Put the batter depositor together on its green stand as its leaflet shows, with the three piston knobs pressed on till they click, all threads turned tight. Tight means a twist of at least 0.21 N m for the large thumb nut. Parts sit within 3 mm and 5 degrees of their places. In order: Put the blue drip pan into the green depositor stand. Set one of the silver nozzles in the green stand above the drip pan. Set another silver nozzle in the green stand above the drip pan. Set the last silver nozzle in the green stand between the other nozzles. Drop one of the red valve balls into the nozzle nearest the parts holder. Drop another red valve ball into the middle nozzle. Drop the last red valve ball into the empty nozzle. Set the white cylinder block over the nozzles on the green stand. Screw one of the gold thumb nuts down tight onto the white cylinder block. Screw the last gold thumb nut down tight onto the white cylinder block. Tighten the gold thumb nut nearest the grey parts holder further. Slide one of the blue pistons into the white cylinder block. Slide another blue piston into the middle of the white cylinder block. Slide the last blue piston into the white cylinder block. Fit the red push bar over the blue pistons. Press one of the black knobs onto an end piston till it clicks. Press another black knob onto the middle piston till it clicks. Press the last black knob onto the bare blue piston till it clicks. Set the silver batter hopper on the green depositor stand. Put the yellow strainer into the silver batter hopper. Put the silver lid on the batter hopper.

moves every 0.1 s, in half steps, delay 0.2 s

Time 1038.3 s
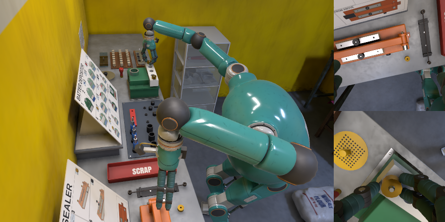C538 R480674597500600500581500441024t500480645i512521646m488520647e553631586 L507635352500600500507500600126t500575645i512426647m488426647e577599341

R500500500500516500500t500511496i500492498m500491497
R500502500500528500500t500522489i500483493m500482492e501490499
R501502499500560500500t500530483i500476490m500474488
R503500500500592500500m500476489
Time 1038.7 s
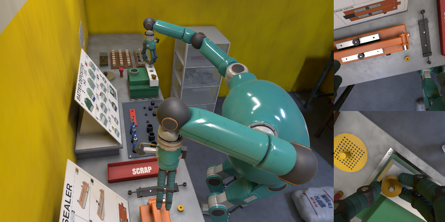C538 R480674597500600500573500431018t500483645i512519646m488518647e553631586 L507636352500600500507500600126t500575645i512426647m488426647e577599341

R503498500500608500500i500476490m500476490
R503498500501610501500m500477490
R503498497501610501500
R503498497500610500500
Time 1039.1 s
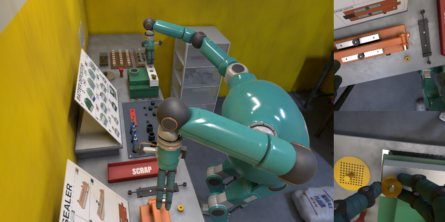C538 R480675597500600500507500400017t500484645i512518646m488516646e553631586 L507635352500600500507500600126t500575645i512426647m488426647e577599341

R502498496500608500500e501492499
R502498496501608501500
R500498494501610501500
R500498494500610500500
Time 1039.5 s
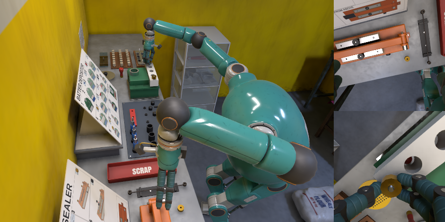C538 R481675598500600500440500420017t500483645i512518646m488516646e554630587 L507635352500600500507500600126t500575645i512426647m488426647e577599341

R497498494500610500500
R497498494501610501500e501494499
R497498494501608501500
R496498496501604501500
